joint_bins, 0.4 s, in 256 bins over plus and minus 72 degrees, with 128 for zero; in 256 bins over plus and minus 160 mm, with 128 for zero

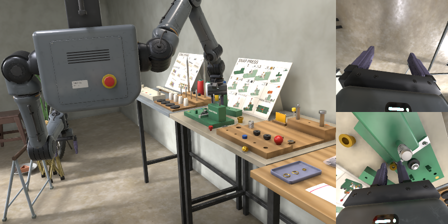R joints 142 28 138 112 8 22 150, 319 -572 857, 0 0 -100, 26 96 0, 30. L joints 7 0 -4 95 3 -102 2, 469 220 672, 0 0 -100, 0 100 0, 94. Torso joints 329. Base. Camera -1126 -71 1268, 95 -16 -26, -19 -98 -7

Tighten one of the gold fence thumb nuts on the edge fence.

119 118 120 128 147 127 58 80 128 128 128 128 128 128 128 255 128 128 128 128
